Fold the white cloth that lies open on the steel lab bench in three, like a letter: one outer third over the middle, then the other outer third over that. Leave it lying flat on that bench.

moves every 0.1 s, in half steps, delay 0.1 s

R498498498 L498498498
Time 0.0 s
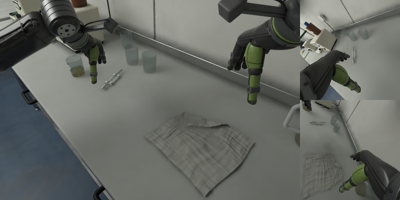C541 R546559333500600501503499600096t515488623i521606624m504606625r487607622l472604602e560561255 L456582384500600499498499400096t515512623i521394624m504394625r487393622l472396602e387560334

Lm500502500
Li498500500m500519499r500511501l500502501
Li496500500m500544485r500542494l502524507
Li495500500m502556462r502564467l506554496
Li496500500m502543456r503553447l507562468
Lm502520467r502526452l504540454
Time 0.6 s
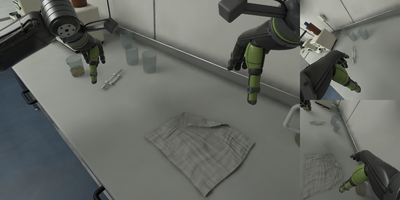C541 R546559333500600501503499600096t515488623i521606624m504606625r487607622l472604602e560561255 L456582384500600499498499400077t515512623i517395624m505446601r488448605l476435607e387560334

Ll502514464
Lm500502493r500500493
Lm500500495r500500498l501500497
Rm500498500 Lr500499499l501500498
Ri498500500m500481499r500489501l500498501 Ll501500498
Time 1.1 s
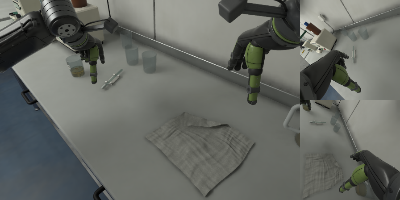C541 R546559333500600501503499600096t515488623i521606624m504606625r487607622l472604602e560561255 L456582384500600499498499400072t515512623i515395624m506457574r490460567l479462563e387560334

Ri496500500m500456485r500458494l502476507
Ri495500500m502444462r502436467l506446496 Ll500500498
Ri496500500m502457456r503447447l507438468
Rm502480467r502475452l504460454
Ll500499499
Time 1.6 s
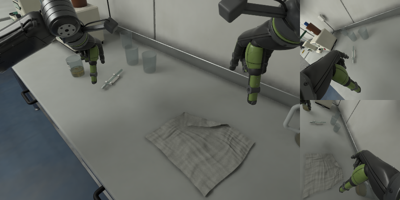C541 R546559333500600501503499600072t515488623i516605624m506544582r490540574l478539578e560561255 L456582384500600499498499400072t515512623i515395624m506457574r490460566l479462561e387560334

Rm500498493r500500493l501500485
Rt500501501i500498501m500500495r500500497l501500494 Lt500499501i500502501
R496500500t500512501i500483501l501500496 L500498496500504500500t500488501i500517501
R494502504i500484501 L504500494500508500500i500516501
R491508513500500502500t500514501i500487500 L511504487500518500500t500486501i500513500
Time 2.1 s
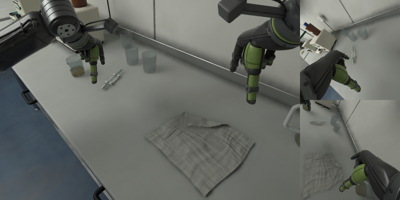C541 R546560333500600501503499600057t515495625i515591626m506544574r490540566l479539560e560562255 L456582383499600499495499400057t515505625i515409626m506457574r490460566l478461560e386560335

R485516519500502506500i500489500 L520506478500528500500i500511500
R480526528500502506500t500505498i500487500 L530508470500536500500t500494498i500513500
R478532532500502506500t500509499i500487500 L537512465500538500500t500491499i500513500
R477534534498502506500t500511500i500494500 L541514461500538500500t500489500i500506500
R477534536498502506500t500512500i500495500 L541514461500538500500t500488500i500504500
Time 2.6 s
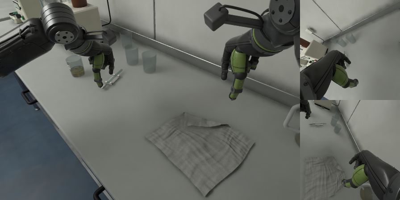C541 R541567341494600500505500600034t515510624i516576625m506544574r490540566l479539560e561562258 L465585376499600499464499407034t515490624i515424625m506457574r490460566l478461560e386564336

R475534536500500506500t500507500i499500500 L541514461500538498500t500493500i500501500
R477536534502500506500t501510499i501488498m500500499r500500499l500500499 L539516461500538498500t501491499i501512498m500500499r500500498l501500499
R478538532500502506500t500503500i500498500m500500501r500500501l501500500 L539516461500538500500t500497500i500502500m500500501r500500499l501500500e512510503
R478538532500502506500t500503500m500500501r500500501l501500500 L539516461500536500500t499497500m500500501e510496497
R478538530500502506500t500510499i500492499m500500499r500501500l500500499 L539516461500536500500t500490499i500508499m500500499l500500499e510488493
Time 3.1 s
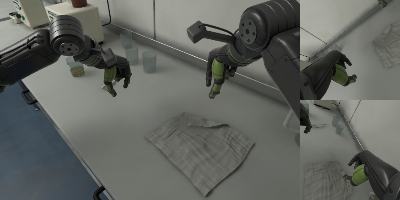C541 R536578351489599500506501600022t515520624i516571625m506543574r490540566l479539560e561563262 L477590365499600500434499425022t515480624i516429625m506457574r490460565l479461560e388567337

R478542530500502506500t502523494i503477493m500500497r500500497l500500497 L541520461500538500500t502476494i503523493m500500497r500500497l500500497e513488493
R480542528500502506500t500504499i500496499m500500499r500500499l500500499 L541520461500538500500t500495499i500505499m500500499r501500500l500500499e513484491
R482544527500502506500t499492502i498511502m500500502r500500501l500500501 L539520461498538498500t499508502i498490502m500500502r500500501l500500501e515484491
R482546525500502506500i497517504m500500502 L537522463498538498500i497483504m500500502e517488493
R484546523500502506500 L537524465500538500500e523492492
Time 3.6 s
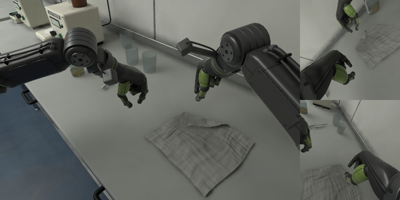C541 R531590359483599500507502600017t515524624i515570625m506543574r490540566l478539559e561564266 L488596355499600499412499452017t515476624i515431625m506457574r490460566l479461559e392563335

R486546521500500506500 L537526465500538500500t500503500e525496492
R487550517500500506500t500499500i500501500 L535530465500536498500e528512500
R489550513500502506500 L532532467500538498500e528522504
R491546509500502506500 L526534474500538500500e526522502
R492538507500502506500 L517532481500536500500e524526504
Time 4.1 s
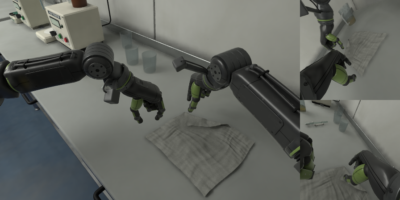C541 R528603363478598500508502600021t515521625i515572625m506543574r490540566l478539559e563568268 L497604347499600500401499485021t515478624i515428625m506457574r490460566l478461559e399565335

R496530502500502506500 L511528485500536500500
R498522500 L503520492500532500500
R498514498500500502500 L500512496500522498500e512516503
R498506498500500502500 L498506498500512498500
hold
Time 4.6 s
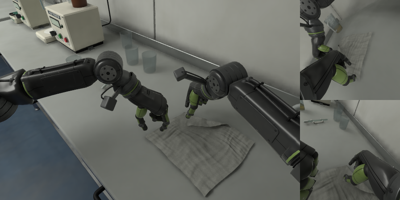C541 R527609364474597500509502600021t515521625i515572625m506543574r490540566l478539559e564571269 L499610346500600500400500509021t515479624i515428625m506457574r490460566l478461559e401571336

hold
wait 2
R498496498 L498498496
R496494496 L496496496
hold
hold
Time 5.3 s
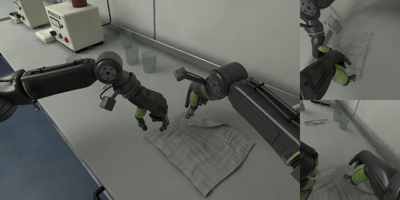C541 R527609364474597500509502600021t515521625i515572625m506543574r490540566l478539559e564571268 L499610345500600500400500510021t515479624i515428625m506457574r490460566l478461559e401571336

hold
R500508502 L500510498
R502522504 L500522498
R502534504 L500532498
R500536502 L500534500
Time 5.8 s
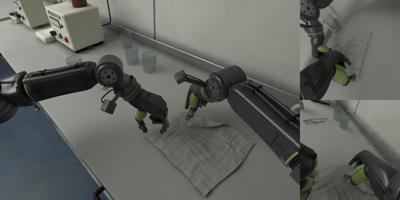C541 R528613365474597500509503600021t515521625i515572625m506543574r490540566l478539559e564572269 L499614346500600500400500509021t515479624i515428625m506457574r490460566l478461559e401574337

R498528500502500500500 L498528498500498502500
R498518498 L498516498
R498506498 L498506498500500500500
L498500498
hold
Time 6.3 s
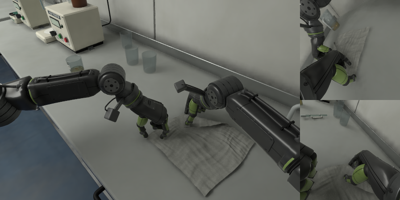C541 R528618365474597501509502600021t515521625i515572625m506543574r490540566l478539559e565574269 L499619346499600500400499509021t515479624i515428625m506457574r490460566l478461559e401576337

hold
R498502498 L498500498
R498506498 L498504498
L498504498
Rt500500499
R498506498
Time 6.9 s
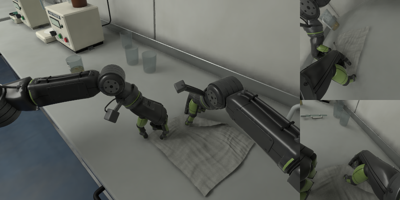C541 R528618365474597501509501600021t515521624i515572625m506543574r490540566l478539559e565574269 L499619345499600500400499509021t515479624i515428625m506457574r490460566l478461559e401576338

hold
Ri499501501
Rt500503500i500498500 L498502498
Rt501507499i501494499m500500498r500500498l501500498 L498506500
Rt501511499i501490498m500500497r500500497
Rt501507499i501492498m500500497l501500497 L498504500
Rt500502500i500497500m500500497r500500497
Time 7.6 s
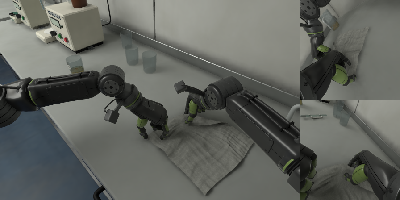C541 R528619365474597501509501600011t516528623i516566624m506543572r490540564l479539558e565574269 L499620345499600500400499509021t515479624i515428625m506457574r490460566l478461559e401577338

Rm500500497r500500497l500500498
R498502500t499497501i499503501m500500497l500501498 Li500499500
R500498506m500501499r500501499 Li500498501
R503494512t499498501i499503501m500500501r500501500l500501500
R510494525m500500502r500500501l500500502
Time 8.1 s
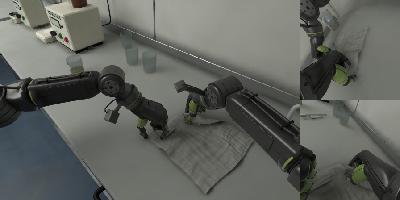C541 R528618366474597501509502600013t516527624i516566625m506544568r490541561l479540555e564573270 L499620346499600500400499509021t515479624i515429625m506457574r490460566l478461559e401577338

R515494535m500500502r500500502 Lt501500500
R515496539t500495500i500506500m500500502l500500503
R515498539m500500502r500500502l500500502
R517498541m500500502r500500502 Li499497500
R517498539m500500502r500500502
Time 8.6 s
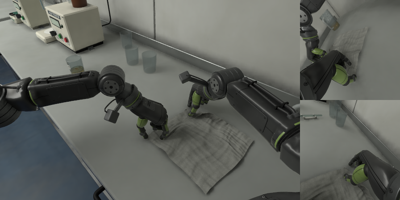C541 R533618377474597500509502600020t515522624i515572625m506543572r490541564l478540558e561567278 L499620346500600500400500509021t515479624i515429625m506457574r490460566l478461559e401577338

R517496539m500500503r500500502l500499501
R517496539 Lt499500500
R517498539
R515498537l501500501 Li499497500
R510498527
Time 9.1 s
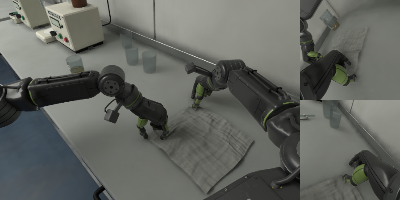C541 R538618387474597500509502600021t516522624i515573625m506543574r490541566l478539559e557566288 L499620346499600500400499509021t515479624i515428625m506457574r490460566l478461559e401577338

R507496515 Li500497501
R502480500 Li500497501
R495466484 Lt500499500i500498500
R489462457 Lt501494499i501504499m500500499r500500499l501500499
R483470435 Lt501492499i501507499m500500497r500500497l501500497
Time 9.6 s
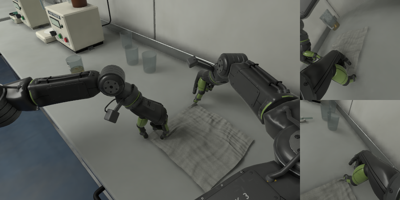C541 R538614387474597501509502600021t516522624i515573625m506543574r490541566l479539560e556565288 L499620346500600500400500509021t515478624i515427625m506457574r490460566l478461559e401577338

R485482441 Lt501492499i501508499
R489492461 Lm500500497r500500497
R493496483 Lt500498500m500500497r500500497l500500498
R496498494498500500500 Li499500500m500500497l500500498
Lt499501501i499499501r500499498l500499498
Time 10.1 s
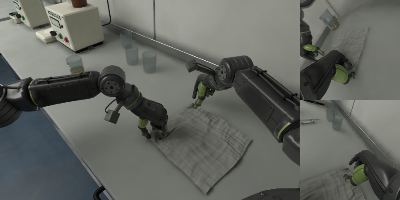C541 R536611377474597501509502600021t516522624i515573625m506543574r490541566l479539560e561566277 L499620346499600500400499509009t516470623i516435624m506457569r490460561l479461555e401577338

Lt499502501m500499499
Lt499503501m500499501r500499501l500500501
R500498494 Lt500501501m500500502r500500502
R501498488 Lt500501500m500500503l500501502
R502502478 Lr500500502l501500502
R504506470500498500500 Lm500500502
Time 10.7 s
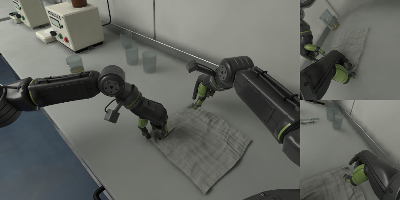C541 R536611375474597500509502600021t516522624i515573625m506543574r490541566l479539560e562568275 L499620346499600500400499509010t515471624i516435625m506457570r490459562l478461556e401577338

R504512468 Lr500500502
R502518474500498500500 Lm500500502l500500501
R495522492500498500500
R491524511500498500500
R488516525500498500500
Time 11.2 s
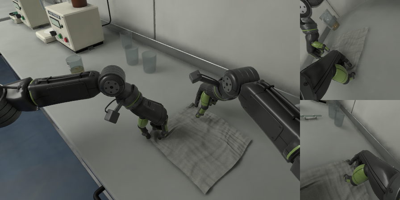C541 R537616370474596500508502600021t516522624i515573625m506543574r490541566l479539560e564572272 L499620346499600500400499509010t515471624i515435625m506457572r490459564l479460558e401577338

R486508529500498500500
R490502523
R493498515
Ri499500501
hold
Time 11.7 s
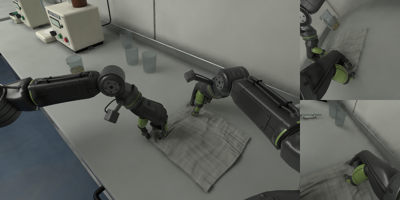C541 R535618376474597500506502600021t516522624i516572625m506543574r490541566l479539560e561568278 L499620346499600500400499509010t515471624i515435625m506457572r490459564l479461558e401577338

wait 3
Ri500501500
R498500500
R498502500
R498504498
R498506498i499502500
R500508498
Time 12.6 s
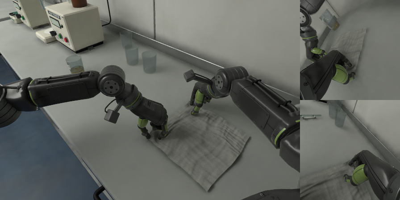C541 R535618376474596500507501600020t516522624i515571625m506543574r490541566l479539560e561569278 L499620346499600500400499509010t515471624i515435625m506457572r490459564l479461558e401577338

Ri499503500
hold
R500508498
Ri499504501
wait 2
R498506496t500502500i500499500 L500504498r500500501l500500501
R498504494t500505500i501496500m500500497r500500498l500500498 Lt500501501m500500501
Rt500504500i500496500m500501500r500499500l500499500 L502504498t500502501i500498501m500500502r500500501
R500504494t499504500 L502504498
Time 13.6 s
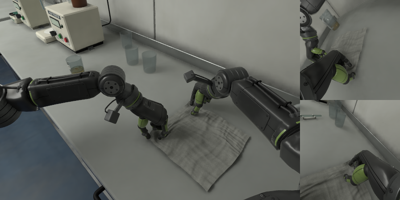C541 R535618376474596501507501600017t516524624i516569625m506543573r490541565l479539559e562569277 L499620346499600500400499509011t515472624i515435625m506457573r490459565l478461559e401577338

R497504492t499503500i499497500m500500502r500500501l500500501 L502506498t500496499i500502500m500499500
Rt499503500i499496500 L502506500t500493498i500504499m500500497r500500497l501500498
R498506494t500503500i500496500 L502506500i500504499
R500506494t500503500i500496500 Lm500500497l501500497
R499506492t500503500i500497500 L500504498m500500497r500500497
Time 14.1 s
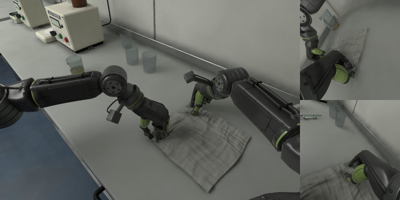C541 R535618375474596501507501600010t515529624i515564625m506543575r490540566l479539560e562569276 L501620345499600500400499509004t515467623i516438624m507457571r490459563l479461557e403577337

R497506492t500503500i500497500 L500504498m500500497l500500498
R497506492t500503500i500497500 L500504498m500500497r500500497l500499498
Rt500503501 L502504500m500500497r500499498
R498506494t500498501i500498501 Ll500499499e510498497
R498506494i500498501 L502504498t500499501i500499501
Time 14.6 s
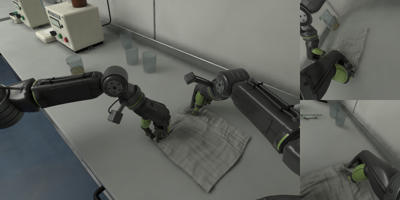C541 R535618374474597500507501600003t515533624i516559625m506543575r490540566l479539560e562570276 L501620345499600500400499509002t515466622i516441623m507456567r490459560l479460554e404577337

R498506494t500503499i500498500m500500499
Rt500508498i501496498m500500497r500500497l500500497 Li500499501
Rl501500497 Lt501498500i500501500
Ri500498499m500500497r500500497 Lt501497500
Rm500500497r500500497l501501498
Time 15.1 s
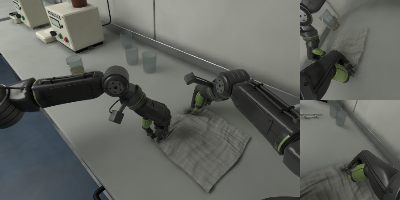C541 R534618373474596500507502600000t516538623i517554624m506544572r490540563l479539557e563570275 L502620345499600500400499509001t515465623i516442624m507456566r490459559l479459554e404577337

Rm500500497r500500497l500500498 Li500501500
Rt500505499i501496499m500500497 Lt500496499i500504499
Rt502517493i503485493r500501498l500501498 Lt502483493i503516494m500500501
Rt504531484i506472484m500500497 Lt504470485i506529485m500499500
Rt505537478i507466478m500500497r500501498l500501498 Lt505466480i507532480m500499499r499499498l500500499
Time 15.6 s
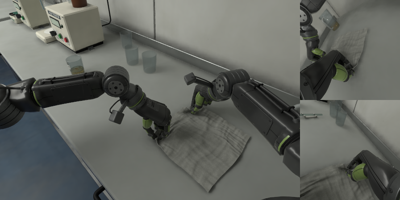C541 R535619373474596500507502600000t516539623i517554624m507544568r490540560l479540555e563570275 L502620345499600500400499509000t515460622i517445623m507456566r490459559l479459554e404577337

Rm500500497r499501498l500501498 Lt505466480i507532480m500499498l500499498
Rt505537478m500500497r499501498 Lt505466480m500500497
Rt505538478i508465477m500501498r499501498l500501498 Lt505466480i507533480m500500498r500499498l500499498
Rm500501498r500501498 Lt505465479i507534479
Lm500499499
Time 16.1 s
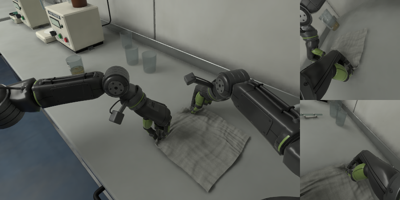C541 R534619373474596500507502600000t516540623i517554624m507545563r490542556l478542551e563570275 L502620345499600500400499509000t515459622i517446623m507455564r490457556l478458551e404577337

R498502500t505538477r500501499 L496502500t506464479i508534478
R496494500 L492494503500502500500
R490486503500502500500 L487486507500504500500
R483486507500506500500t505536479i508466478 L475486514500506500500
R475490510502510498500t504529485i506472485m500501499r500501499l500500499 L464492521500510500500i508535478
R469496512502514498500t502522490i504479490m500501498r500501498l500501499 L452496528500512500500
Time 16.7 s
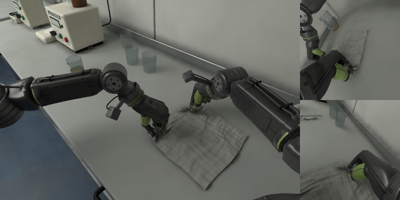C541 R532617375474596500509502600000t516540623i517554624m507545563r490543556l478542551e561567277 L498618348499600500401499512000t515459622i516446624m507455563r490457556l478458551e400577338

R465496515500516500500t501517493i503483493r500501499 L448498530500514500500
R465498515500516500500 L446498532500516500500t506463478e471508508
R465498515500516500500t501518493m500499501l500499500 L448496534500516500500
R463496515500514500500 L448496534500516500500
R463494515500514500500r500500501 L448496532498516502500e484504503
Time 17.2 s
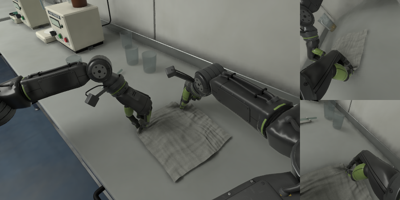C541 R525617379474597504522502597000t516539624i518553624m507546561r490544555l478543550e556560281 L487618356499600500403499524000t515459623i516446624m507455563r490457556l478458551e393580340

R465492513500516500500l501500501 L448494534500516502500i508536477e482492499
R465492513500516500500 L450490534500516500500e488498501
R467490511502514500500 L454488532500514500500e490508501
R471486510502512500500 L460486525500512500500
R478478506500510500500 L471480518500508500500
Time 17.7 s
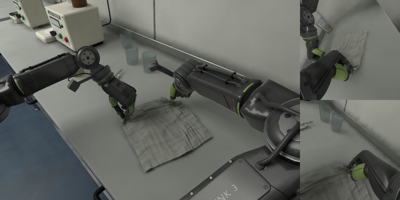C541 R515615384475597508536502593000t516539624i518553624m507545562r490544556l478542551e547550289 L473616366499600500408499539000t515459623i516445624m507455563r490457556l478458551e388581341

R486474503 L481476512500506502500
R492480501500502500500 L490480503
hold
hold
hold
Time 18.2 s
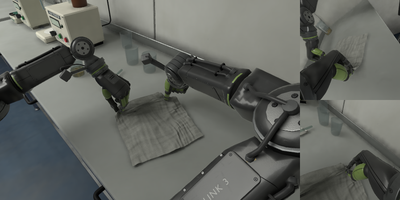C541 R512612385475596509540502592000t516539624i518553624m507545562r490544556l478542551e545548289 L469613368498600500409499542000t515459623i516445624m507455563r490457556l478458551e389579341

R500494498502496498500 L496496496502502500500
R502488498504490496500 L496490494506506500500
R504482496508480493500 L497482490510514503500e505476492
R504476494510470493500 L499476486514520505500e511464489
R505474492509466491500 L502474480516520505500e509466489
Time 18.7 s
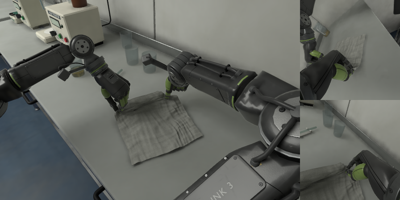C541 R513609384478597510526497596000t516539624i518553624m507545562r490544556l478542551e548550287 L469610367497600507414494550000t515459623i516445624m507455563r490457556l478458551e390575340

R507474489509466491500t502523490i503480490 L502476478514520505500
R507478487509466491500t502527487i504476487 L500480476514522505500
R509480483511466491500t503531484i505472484 L502484472516522505500
R511486481511466491500t504535481i507469481 L504490470516522505500
R512490479509466491500t505538478i508466478 L506494469514520505500
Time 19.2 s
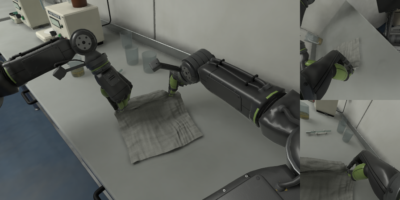C541 R515604381483598513495486599000t516539624i517553624m507545562r490544556l478542551e556558281 L471605362496597522426482564000t515458622i516445624m507455563r490457556l478458551e391570338

R512498477509466489500t505540476i508464476 L506498469514520505500
R510504479509466489500 L506504469517522507500
R508508479511466491500 L506508469517522507500
R509512481511466491500i508463475 L506512471514520505500
R509518483509466491500 L504516474514520505500e506492496
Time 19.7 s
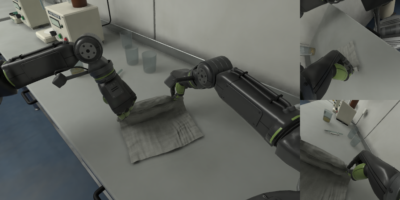C541 R518606375487598517463479591000t516540623i517554625m507545562r490544556l478542551e562569276 L474607355497593537440469574000t515458622i516445624m507455563r490457556l478458551e393568337

R507520487509466491500 L502520476514522505500
R505520490509466491500t505539476 L500522480514522505500
R505520490511466489500 L501524482516520505500
R505522492511466489500 L501526484517520507500
R503522492509468491500 L499526484514520505500
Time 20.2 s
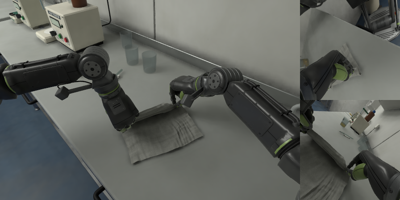C541 R519611373489597522435477573000t516541623i517554625m507545562r490544556l478542551e564576275 L475613351502586550457455578000t515458622i516445624m507455563r490457556l478458551e394567336

R504520496508474493500 L499524488510516503500
R502518496504484496500 L497520492506510504500
R498512496502494498500 L500514496
R496506494 L504508498
R496502496 L504504498
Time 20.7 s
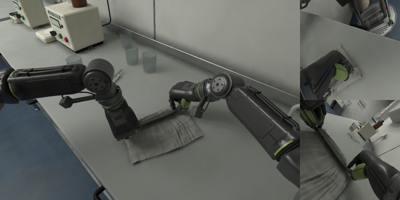C541 R519616372490597524426476563000t516542623i517555625m507545563r490544556l478542551e565579276 L477617350504584555465450579000t516458622i516445624m507455563r490457556l478458551e395569337

L500500498
Rt504532482i507466480r500500499
Rt503525488i505473486m500501498r500500498l500501499
Rt501517493i503480491 L498498498
Rm500500499r500500499l500500499
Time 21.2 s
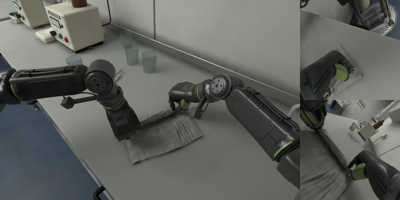C541 R519616372490597524426477563000t516542623i517555625m507546562r490544555l478542550e565579276 L477618350504584555464450579000t516458622i516445624m507455563r490457556l478458551e395569337

Rm500500501l500499500
Rr500500501
Rt500518493m500500501
Rl501500501
Rl500500501 Lt505464479
Rt499513494i499484493m500499502r500499501l501499501 Lt504470483i506531482m500501501r500500501l501501501
Rt498501498i498495497m500498506r500496503l501499503 Lt502488495i503514494m500501505r500502504l500500503
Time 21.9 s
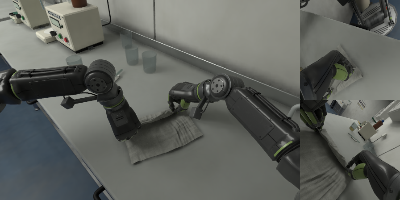C541 R519616372490597524426477563000t517542624i519555625m507545562r490544556l478542551e565579276 L477618350504584554464450579000t516458623i516445624m507455563r490457556l478458551e395569337

Rt498490501i497507500m500499507r500497506l501498507 Lt500507501i499495500m499501506r500502508l501502507
Rt500488501i499510500m499499510r500498508l500499505 Lt499512502i498491501m499501509r500501505l500501504
Rt500487502i498511501r500500507l500499503 Lt498514502i497489502m500502505r500500503l500501503
Rt500494501i499506501l500500502 Lt499510501i498492501m500501504r500500502l500500502
Rt500498500i499502500 Lt500503500i500498500m500500502
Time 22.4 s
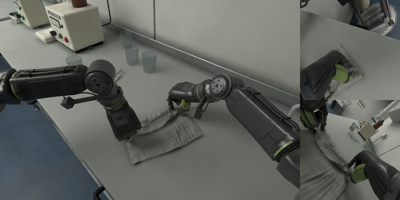C541 R519616372490597524426477563010t515528625i515565625m506543574r490540565l478540557e565579276 L477618350504584554464450579009t515471624i515437625m506457572r490459563l478460557e395569337

Li500498500r500500502
Rl500500502 Lr500500502l500501501
Lm500500501
Li499498501r500501501
Rl501499501 Lt500498500i499500500
R502494494500500498500 L500494494498500498500t501494499i501504499m500500498r500500498l501500499
R505488490498500496500 L499488490494500494500t501493499i501505499m500500497r500500497l501499497
R513482483493500492500 L500482480483500491500t500497499i500503499m500500497e494502502
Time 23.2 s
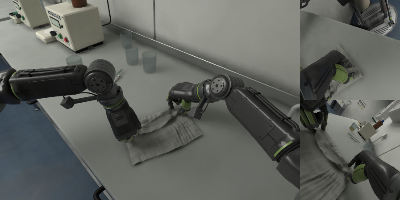C541 R519616371490597523426477563010t515529624i515564625m506543574r490540566l479539560e565579275 L477617349505584553464452580005t515468624i516438625m506457573r490460565l478461559e395569337

R520478476491500489500 L502478470473500488500t500499500m500500497r500500497e490502503
R526484472489500487500 L505484463467500485500t499505501i499495501m500500502r500500502l500501503e488508505
R528498470489500487500 L507498459465502483500r500500502l500501503e487526511
R520514474489500487500 L504514470465502483500m500500502e485542515
R511526485489500487500 L501524484465500485500m500500502r500500502
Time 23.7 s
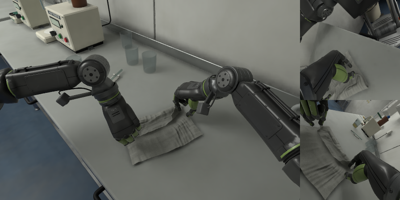C541 R526613365500599515424490564010t515529624i515564625m506543574r490540566l479539560e565578273 L479615340516594529460480589007t515469624i515436625m506457573r490460565l479461559e391574339

R504524494491498489500 L498524494471500488500t500501500r500500501
R500516496493498490500 L496516498481500491500
R498506496 L498508498492500495500
hold
Rt500502500i500499500
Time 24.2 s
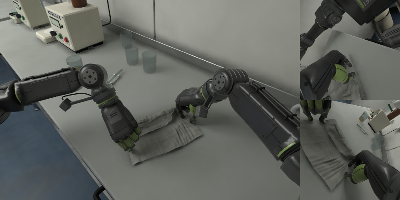C541 R527618363508599509423500564010t515529624i515564625m506543574r490540566l479539560e565577274 L479620339525596511459500591009t515471624i515437625m507457575r490460566l479461559e388582341

Rt501506499i501495499m500500499r500500499l500501498
Rt501510498i501491498m500500497r500500497l501500497
Rt501508498
R498500500t500503499i500497499m500500497r500500497l501500497
Rt500499501i500501501m500500497r500500497 Li500498501
